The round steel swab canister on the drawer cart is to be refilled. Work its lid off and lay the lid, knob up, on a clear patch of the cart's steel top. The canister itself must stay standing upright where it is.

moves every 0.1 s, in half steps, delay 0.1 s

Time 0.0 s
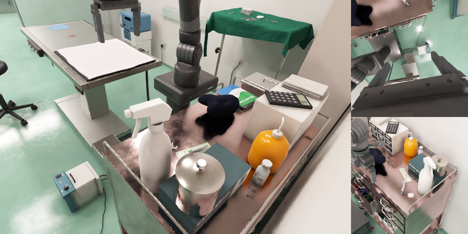C538 R460553407500600500427500432110e511500494

hold
R504500496498502500500
R511500491496506500500
R522502478494510500500
R533506464490516499500
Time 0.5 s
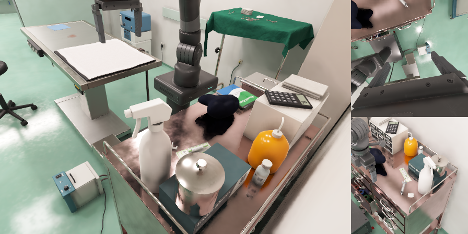C538 R462553405500600498425499434110e511500495

R544508453486522499500
R552508446482528499500
R559508438480530498500
R559508438480530498500
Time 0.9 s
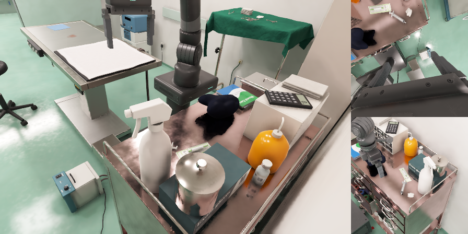C538 R473555393499599485413492451110e514499495

R559508438480528498500
R557508438480530498500
R557508438478530500500
R557508438478530500500
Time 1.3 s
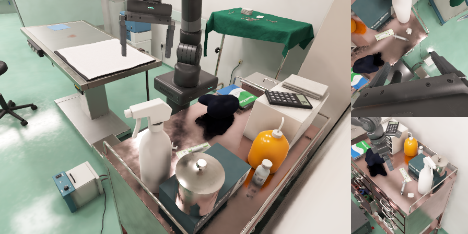C538 R486557380495596471405487473110e517499494

R559506438480530498500
R557506438480530498500
R557506440480528498500
R557508440480528498500
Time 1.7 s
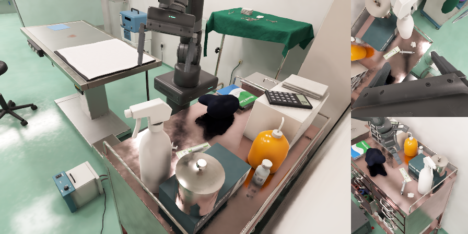C538 R497558368489591461401486494110e519500492

R555506438478530498500
R555506438478530498500
R555506440480530498500
R555508442480530498500
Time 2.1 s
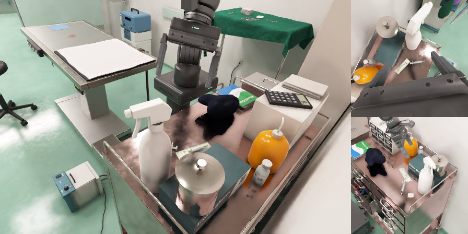C538 R509560355481585451402488517110e523501486

R555506442480530498500
R553506442480530498500
R544506447480530498500
R532506456480532498500
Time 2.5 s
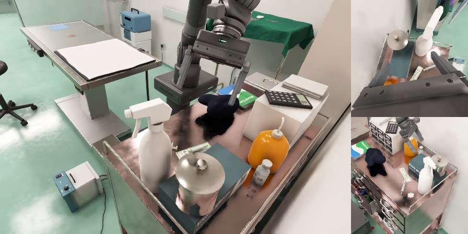C538 R521561342469577445410494542110e532506475

R522508456480528498500
R518512449484522499500
R507520436490514499500e515536439
R496530421
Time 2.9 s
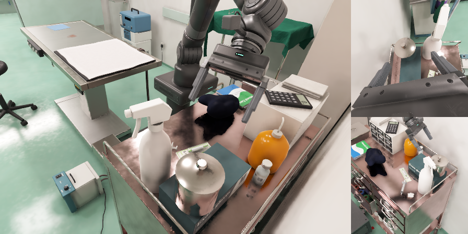C538 R526564331460571442418500557110e538512465

R476536420
R470534427
R466526447
R477518466
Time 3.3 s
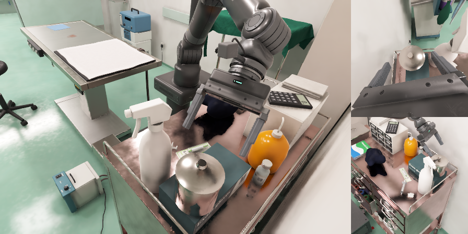C538 R520571316459571443418500558110e536522450

R487508483
hold
hold
hold
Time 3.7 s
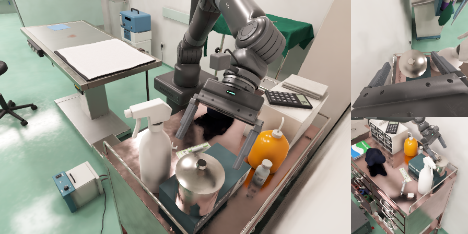C538 R518573314460571442418500557110e535524448

hold
R496508494
R491520487
R483540481
R482552474
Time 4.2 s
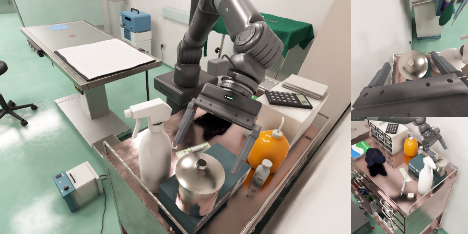C538 R516577311460571442418500557110e535526446

R482560474
R485556481
R491552487
R496552494
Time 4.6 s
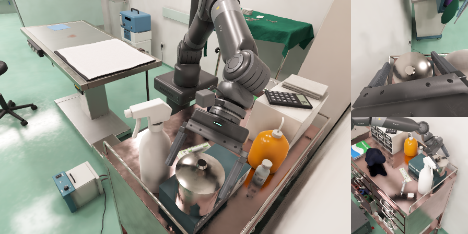C538 R513589307460571442418500557110e535532441

R500542498
R500532500
R500522500
R500518500
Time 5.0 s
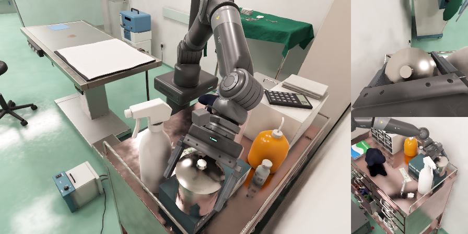C538 R513596307460571442418500557110e535533440

hold
R500508500500500502460
R498508498500500502460
R500508498500500502460
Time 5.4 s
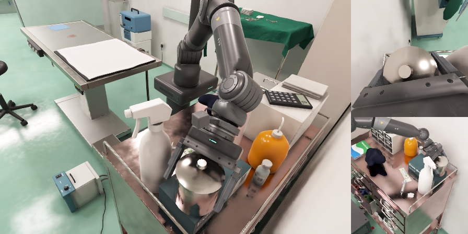C538 R513597307460571442418500557110e536533439

hold
hold
R498508498498502500460
R498508498498502502490
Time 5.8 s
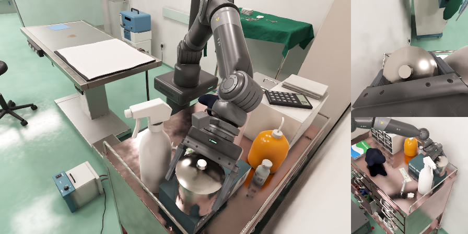C538 R513597307460572443418500557100e535534439

R500508498498500502490
R500508500498500500490
hold
hold
hold
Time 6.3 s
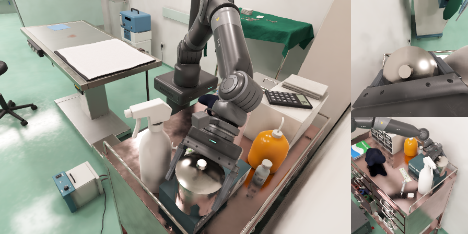C538 R513597307460571443418500557100e536534439

hold
R502504502
R502500504
R504500504498500502500
R504502504
R502506502496500502500
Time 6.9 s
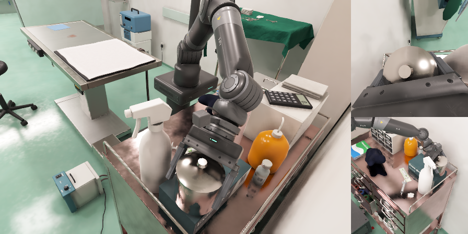C538 R513597307459570442418500557100e536533440

R498510498494500504500
R496516496494500506500
R495522492492500505500e512506497
R493528489489500507500e518508495
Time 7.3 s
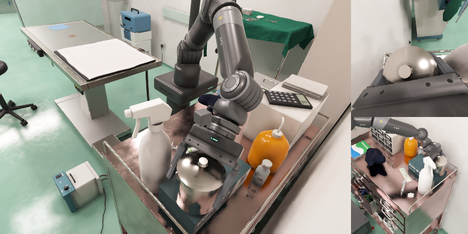C538 R514596308459569441418500557100e537532441

R491532487487502509500e527512494
R491534487487502509500
R491534487487502509500
hold
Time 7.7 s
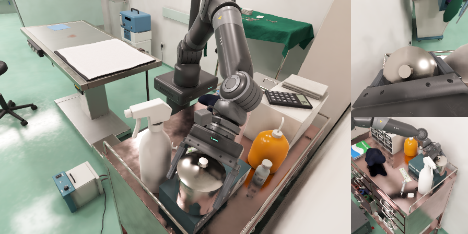C538 R514596307459568440418500557100e537532441

hold
hold
hold
hold
hold
hold
hold
R489532487487502509500
hold
R489530487
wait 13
R489530487487502509500
hold
hold
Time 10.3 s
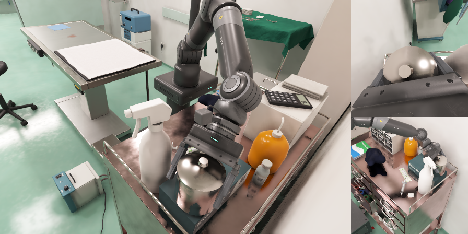C538 R514596307458567439417500556100e537532441

hold
hold
hold
hold
hold
hold
hold
hold
R487530487487504509500
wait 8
R489530485
hold
hold
R489530487487502509500
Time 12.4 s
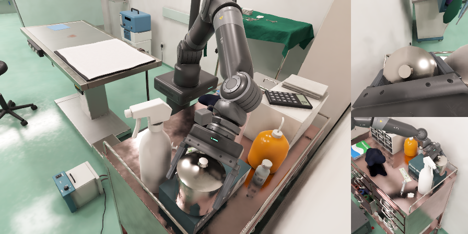C538 R513596307458567439418500557100e537532441

hold
hold
R487530485
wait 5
R489530487487502511500
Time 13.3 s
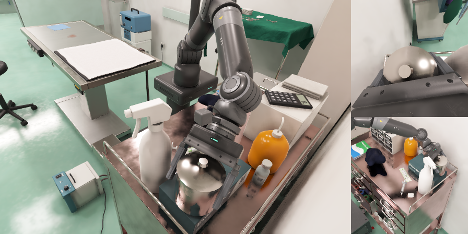C538 R513596307458567439418500557100e537532441

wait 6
R487532487
hold
hold
R487530487
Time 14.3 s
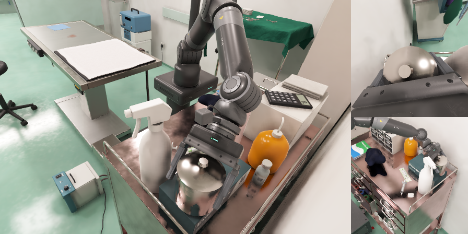C538 R513596307458566438418500557100e538532441

hold
hold
hold
hold
R487530487487502509500
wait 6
R487532485
hold
